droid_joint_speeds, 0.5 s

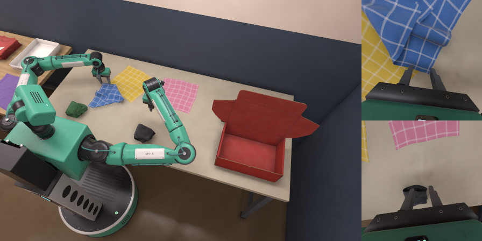R joints 110 77 -84 123 108 -108 49, 418 -384 972, 0 1 -100, 1 -100 -1, 38. L joints 96 25 -93 90 95 -90 -100, 616 75 849, -1 0 -100, -26 97 0, 46. Torso joints 462. Base. Camera -249 -738 2019, 52 15 -84, 30 -95 1

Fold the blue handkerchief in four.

[0.00, 0.00, 0.00, 0.00, 0.00, 0.01, 0.00, 0.66, 0.00, 0.03, 0.00, 0.05, -0.01, 0.00, 0.74, 0.58, 0.003, 0.000, 0.000, 0.000]
